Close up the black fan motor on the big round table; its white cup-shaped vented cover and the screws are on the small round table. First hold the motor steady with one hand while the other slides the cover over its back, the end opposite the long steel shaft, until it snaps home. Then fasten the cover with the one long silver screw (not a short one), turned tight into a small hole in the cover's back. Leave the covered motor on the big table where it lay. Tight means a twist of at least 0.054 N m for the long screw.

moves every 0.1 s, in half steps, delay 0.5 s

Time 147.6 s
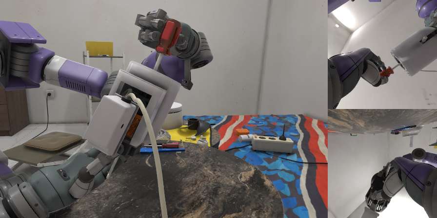C513 R487536336572431502522526594075t523504624i521595626m504594625r487593621e374566331 L504495344521501402593532520019t516470624i523436626m506437625r490457555e467531437

L508498479548434522500
L516498479554426528500
L521498482553426532500t501485496
L519500490545434531500
L518504497534444529500
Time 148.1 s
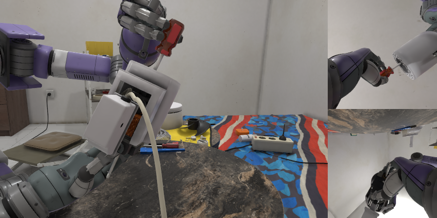C513 R487536336572430502522526594075t523504624i521595626m504594625r487593621e374566331 L503495341564535432565522573019t516470624i523436626m506437625r490457555e469515453

L514504499526456524500
L506502500515474515500
hold
hold
hold
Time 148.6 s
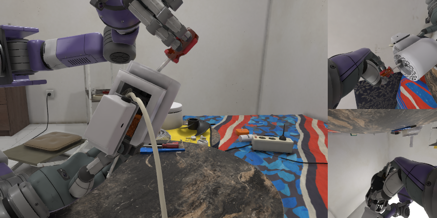C513 R487536336572431502522526594075t523504624i521595626m504594625r487593621e374566331 L508496339573568495513493599019t516470624i523436626m506437625r490457555e469494426

L486494503500484478500
L475488508499470458500
L468486507500468452500
L472492504502472456500e493488487
L478496500503478466500
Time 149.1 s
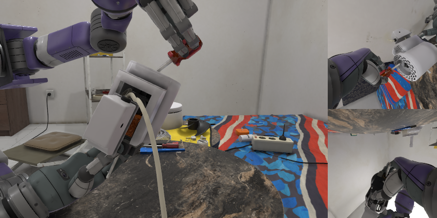C513 R487536336572431502522526594075t523504624i521595626m504594625r487593621e374566331 L509498340559577524489478597019t515470624i523436626m506437625r490457555e465488414

L484498499502486478500
L492500501503494490500
L496504500502498498500
L498504498
L498504498
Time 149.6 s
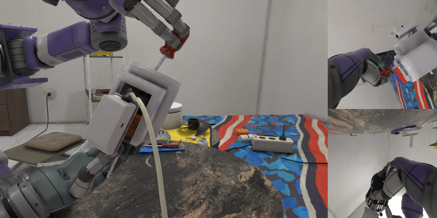C513 R487536336572431502522526594075t523504624i521595626m504594625r487593621e374566331 L504495342574555539462486591019t515470624i523436626m506437625r490457555e465487415

L496504500
L496506500500502500500
L496504502494518496500
L496502506486536495500
L497502512482546495500
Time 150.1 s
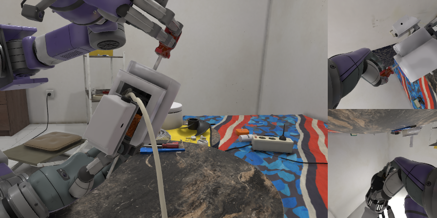C513 R487536336572431502522526594075t523504624i521595626m504594625r487593621e374567330 L502495342576546545455489588019t515470624i523436626m506437625r490457555e464486412

L495504510481548493500e522534597
L495504510479552492500e514534603
L497504512479554492500
L499506514479558492500
L499510512477562492500
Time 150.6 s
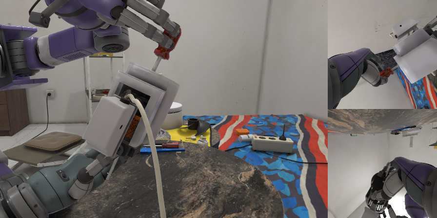C513 R487536336572431502522526594075t523504624i521595626m504594625r488593621e374567331 L502496342583546532467494594019t514470624i523436626m506437625r490457555e467489419

L499510512477564492500
L499508512479560492500e480506580
L503508510482546495500e484488551
L505504508488528497500e490486527
L502504504492520499500e495500514
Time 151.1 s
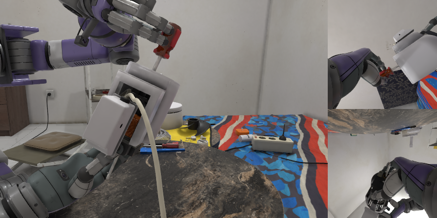C513 R487536336572431503522526594075t523504624i521595626m504594625r488593621e374566331 L502496343590542487509512599019t514470624i523436626m506436625r490457555e470499446

L502506504492518499500
L504504504492518497500
L504502502494518496500
L502502502492524497500
L504502504488534495500
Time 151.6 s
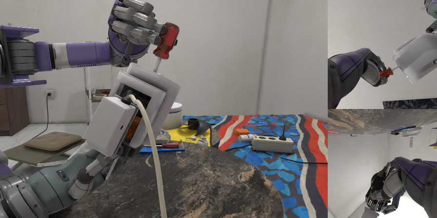C513 R487536336572431503522526594075t523504624i521595626m505594625r488593621e374566331 L501496343572528437558527577019t513471624i523437625m506436625r490457555e466501463

L506504505481542493500
L508504505479548492500
L510504505479548492500e503554417
L510502505479548492500e504538399
L508504503481544493500e502516400
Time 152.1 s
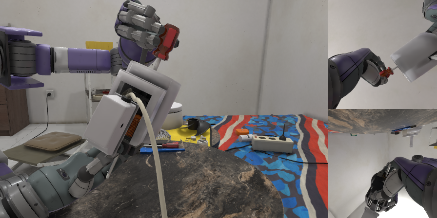C513 R487536336572431502522526594075t523504624i521595626m505594625r488593621e374566331 L502497343560522423571530563019t513471624i523437625m506436625r490457555e467512462

L504500502488528497500e500502432
L502492500t504485496m500507497
L504490502e499498486
L502490502502496500500e500502494
L500490500510482501500
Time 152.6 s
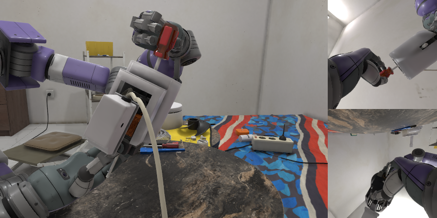C513 R487536336572431502522526594075t523504624i521595626m504594625r488593621e374566331 L503497344522503403592532522019t514471624i523437625m506436625r490457555e468528443

L496490496518464505500
L489492493529450506500
L487492487537442507500
L491490485541442509500
L495492486539446511500
